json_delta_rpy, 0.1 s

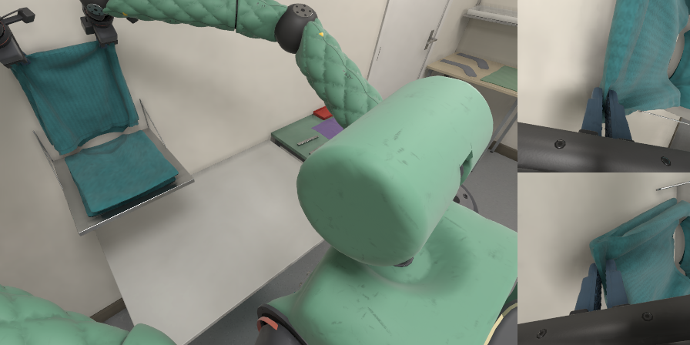R 1047 22 702, 71 -3 -70, -70 3 -71, 8. L 1055 232 701, 69 -24 -69, -70 3 -71, 6. Base. Camera 34 259 990, 56 -49 -67, -66 -75 0

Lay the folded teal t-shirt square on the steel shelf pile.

{"right": {"position": {"x": -10.3, "y": 0.2, "z": -8.7}, "rotation": {"roll": -0.4, "pitch": -0.5, "yaw": 0.0}, "grip": 0.05}, "left": {"position": {"x": -11.3, "y": 0.2, "z": -8.5}, "rotation": {"roll": -0.2, "pitch": -1.1, "yaw": 0.0}, "grip": 0.04}}
